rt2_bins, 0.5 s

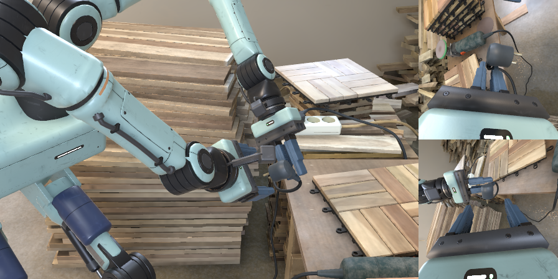R 308 284 632, -7 87 -48, 74 -28 -61, 71. L 322 400 585, 67 -24 -70, -74 -31 -60, 15. Camera 740 -318 1112, -59 65 -49, 74 67 0

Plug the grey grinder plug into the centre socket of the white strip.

0 126 140 124 125 132 127 62 127 126 131 116 125 135 255
